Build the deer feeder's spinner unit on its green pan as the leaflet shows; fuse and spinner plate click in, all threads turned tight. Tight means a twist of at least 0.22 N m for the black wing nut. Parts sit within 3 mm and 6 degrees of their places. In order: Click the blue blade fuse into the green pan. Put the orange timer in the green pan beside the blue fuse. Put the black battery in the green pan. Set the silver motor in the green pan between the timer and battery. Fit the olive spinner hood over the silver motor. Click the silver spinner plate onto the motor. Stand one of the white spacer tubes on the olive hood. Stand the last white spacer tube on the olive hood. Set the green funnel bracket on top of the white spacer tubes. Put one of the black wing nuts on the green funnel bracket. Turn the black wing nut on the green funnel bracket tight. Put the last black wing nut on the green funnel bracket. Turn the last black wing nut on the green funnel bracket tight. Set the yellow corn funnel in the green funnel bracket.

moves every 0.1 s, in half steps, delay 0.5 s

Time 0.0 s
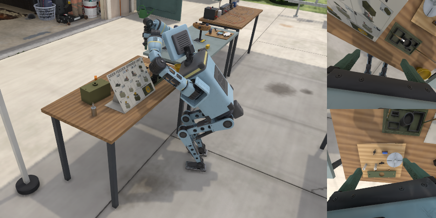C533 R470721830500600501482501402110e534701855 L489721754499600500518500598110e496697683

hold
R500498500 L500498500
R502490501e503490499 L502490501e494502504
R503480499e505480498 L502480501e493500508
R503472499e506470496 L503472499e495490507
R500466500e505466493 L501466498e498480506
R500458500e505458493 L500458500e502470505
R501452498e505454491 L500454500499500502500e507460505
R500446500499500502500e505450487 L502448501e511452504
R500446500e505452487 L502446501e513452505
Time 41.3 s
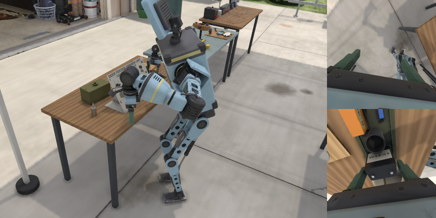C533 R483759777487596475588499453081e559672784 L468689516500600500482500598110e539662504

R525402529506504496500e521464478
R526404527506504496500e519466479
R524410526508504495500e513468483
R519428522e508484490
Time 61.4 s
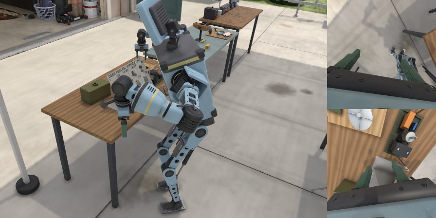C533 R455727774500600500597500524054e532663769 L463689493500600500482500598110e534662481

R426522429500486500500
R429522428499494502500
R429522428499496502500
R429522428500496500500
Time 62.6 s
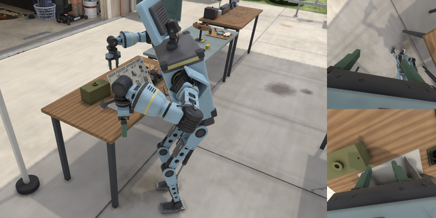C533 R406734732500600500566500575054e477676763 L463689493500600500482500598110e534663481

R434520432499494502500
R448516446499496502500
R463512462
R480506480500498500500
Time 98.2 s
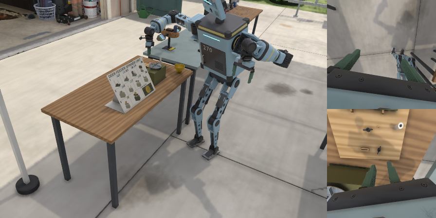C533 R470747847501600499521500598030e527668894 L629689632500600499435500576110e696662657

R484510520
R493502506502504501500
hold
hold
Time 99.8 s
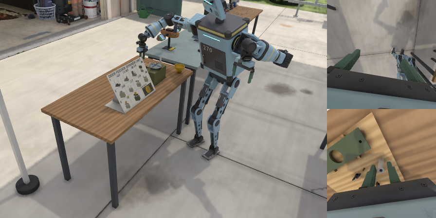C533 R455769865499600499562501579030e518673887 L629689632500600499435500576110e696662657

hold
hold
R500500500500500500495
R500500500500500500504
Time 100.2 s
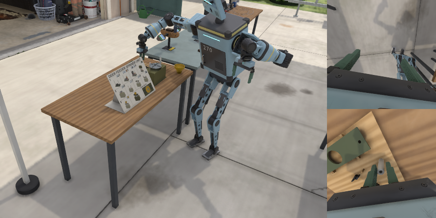C533 R455770865499600499562501579015e518673887 L629689632500600499435500576110e696662657

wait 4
R500472500
R502446494
R509438471
R516446442
R520452418
R525456407501498498500
R524456402501492498500
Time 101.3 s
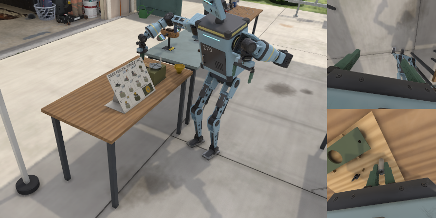C533 R455766865499600499562501579015e520672889 L629689632500600499435500576110e696662657

R524456402500486500500
R524456402500478500500
R526456403498472499500
R524456402498470499500
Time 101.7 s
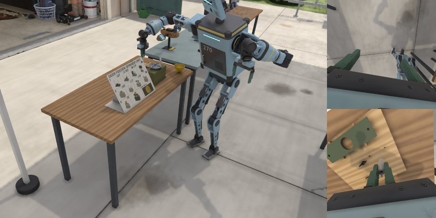C533 R459754852499600500562501579015e521670889 L629689632500600499435500576110e696662657

R524454402500466500500
R524456402500464500500e461508457
R524456402500462500500e459502450
R524454402500462500500
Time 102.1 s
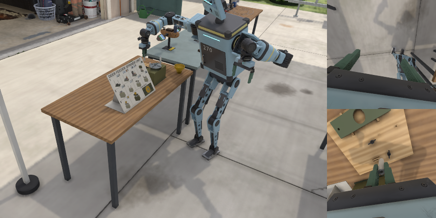C533 R464746834499600500554500584015e518671886 L629689632500600499435500576110e696662657

R526456403500460500500
R526456403500460500500
R524454402498460499500
R524456402498460499500
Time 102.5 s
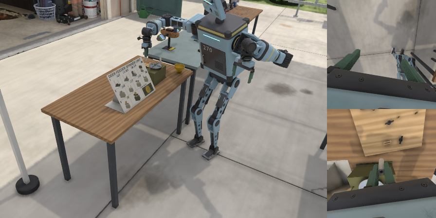C533 R469735810499600500528501596015e508674876 L629689632500600499435500576110e696662657

R522458408500462500500e467488417
R520466426500470500500e477486436
R514474447500480500500
R508488473498490499500
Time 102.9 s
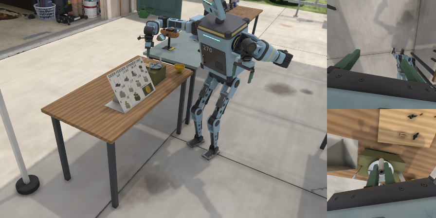C533 R475725789499600500499500600015e499674861 L629689632500600499435500576110e696663657

R501496492498496499500
R500500500
hold
R500504500
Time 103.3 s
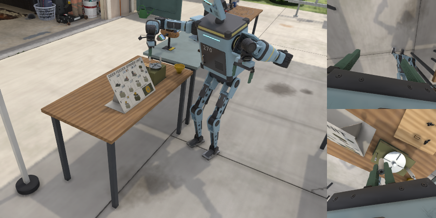C533 R480717772499600499474501597015e494672847 L629689632500600499435500576110e696662657

R497512501502500501500
R496522500504500501500
R496524499
R498522499502500501500
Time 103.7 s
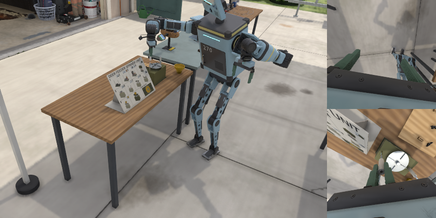C533 R480716769499600498471501596015e494672846 L629689632500600499435500576110e696662657

R500520500
R500518500
hold
hold
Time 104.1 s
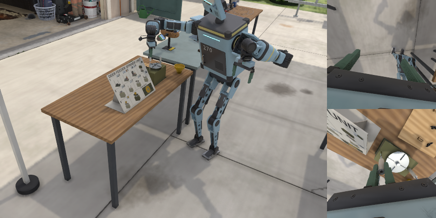C533 R480719769499600500471500596015e493673845 L629689632500600499435500576110e696662657

hold
R500520500
R500544500
R500560500
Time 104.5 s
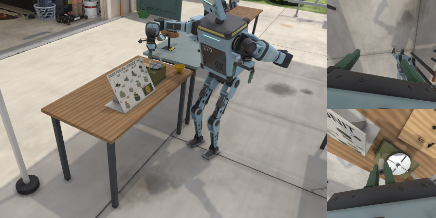C533 R479723769498600501471499596015e494674845 L629689632500600499435500576110e696662657

R500564500
R500556500
R500542500
R500530500
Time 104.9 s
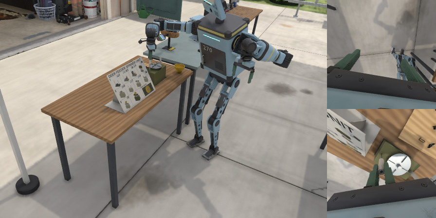C533 R479724769498600501471499596015e494675845 L629689632500600499435500576110e696662657

R499524502
hold
R500504500
hold
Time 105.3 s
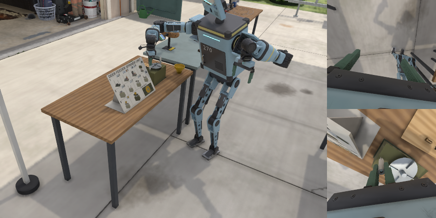C533 R479737769499600501471499596015e494679845 L629689632500600499435500576110e696663657

hold
R500502500500500500512
hold
R500502500
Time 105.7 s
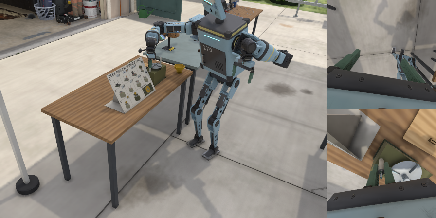C533 R479742769498600500471499596015e494681845 L629689632500600499435500576110e696662657

hold
hold
hold
R500480500
R500458500e497478501
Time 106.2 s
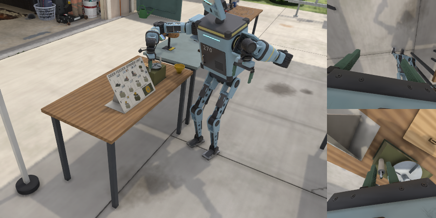C533 R479742769498600500471499596027e494681845 L629689632500600499435500576110e696663657

R500440500
R498440506500504500500
R482458525500522500500
R466486551501542498500
R454512570501556498500
R449530579500564500540
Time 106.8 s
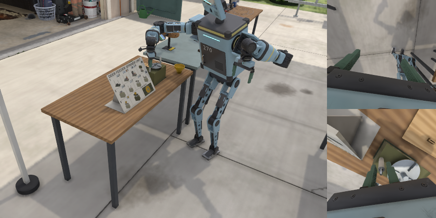C533 R479736769498600500471499596027e494678846 L629689632500600499435500576110e696663657

R447538578500566500540
R447536578500566500540
R446536580500566500527
R446538580502566501500
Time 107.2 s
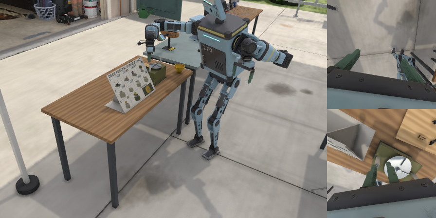C533 R475729777499600501492499600027e496676853 L629689632500600499435500576110e696663657

R446538580501564503500
R447536578499564502500
R449536579500566500500e512496519
R449536579500566500500
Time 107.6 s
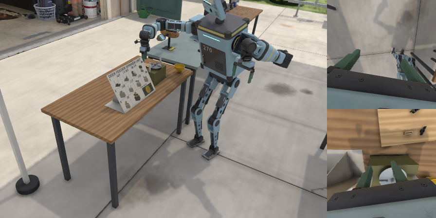C533 R463737794500600501540499592064e500678863 L629689632500600499435500576110e696663657

R447536578499564502500
R446538580500564500500
R446538580500566500500
R447538578501566503500
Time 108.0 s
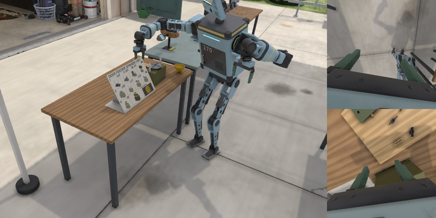C533 R452745811500600501578500562070e503678868 L629689632500600499435500576110e696663657

R449536577501562503500
R451534573499560502500
R461526558500548500500
R472518541500534500500
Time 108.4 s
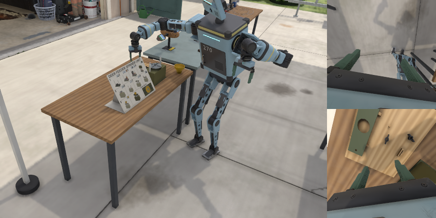C533 R440753828501600500598499518070e503680868 L629689632500600499435500576110e696662657

R486508520501518503500
R495504507
hold
R500500500
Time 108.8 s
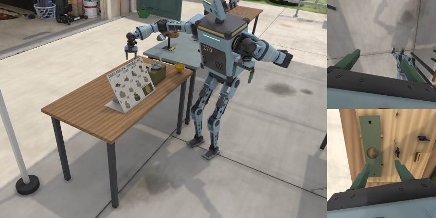C533 R430761844500600500596500472070e501684862 L629689632500600499435500576110e696662657

R500504500
R498520499
R499538497499500497500
R499546497
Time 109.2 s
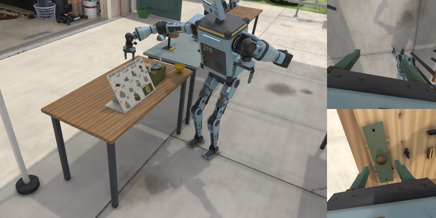C533 R427763848499600500592501461070e500685861 L629689632500600499435500576110e696662657

R500544500
R500538500
R500532500
R498518499
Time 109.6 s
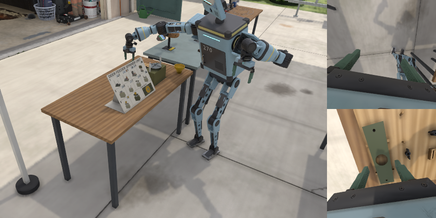C533 R427764848499600500592501461070e500686860 L629689632500600499435500576110e696662657

R500506500
hold
hold
hold
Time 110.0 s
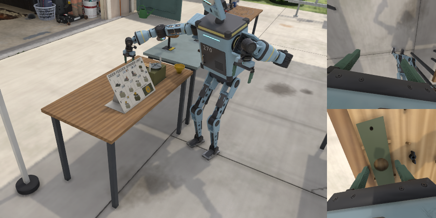C533 R427775848501600500592499461070e498693852 L629689632500600499435500576110e696662657

R500500500500500500481
hold
hold
hold
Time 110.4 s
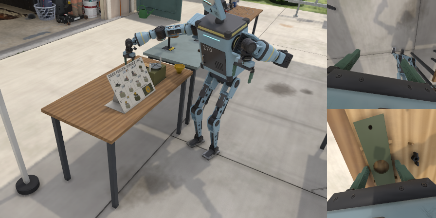C533 R427776848501600500592499461070e498693852 L629689632500600499435500576110e696662657

hold
R500500500500500500492
hold
hold
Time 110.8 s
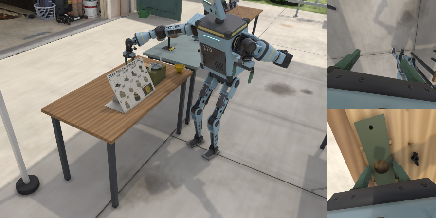C533 R427776848500600500592500461057e499693852 L629689632500600499435500576110e696662657

R500478500
R503456499500496500500
R516440487500478500500
R531438473500458500500
R547432460500440500500
R555430452498428499500
R559430445499420497500
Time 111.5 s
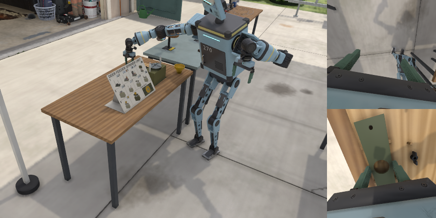C533 R427773847500600500592500462057e499692853 L629689632500600499435500576110e696663657

R561430446499418497500
R561428446499418497500
R561428446501418498500
R562428444500418500500
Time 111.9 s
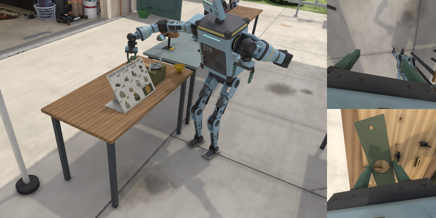C533 R434760841500600500600500495057e503683866 L629689632500600499435500576110e696662657

R562430444498418499500
R559430447499420497500
R559428445499418497500
R560430444500418500500
